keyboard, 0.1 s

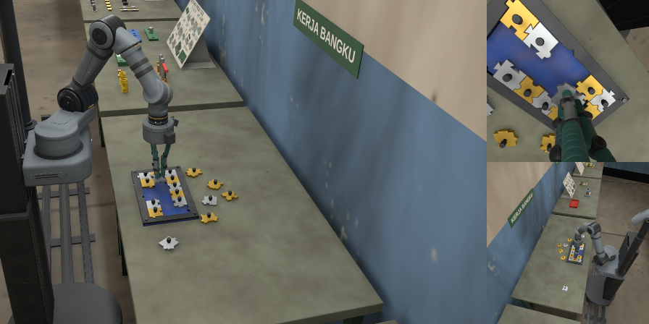R -225 1008 1564, -1 100 -1, -97 -1 -25, 12. Base. Camera 1074, 3 52 86, 100 -6 0

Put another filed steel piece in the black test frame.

> a1 f4 w7 e2 x12
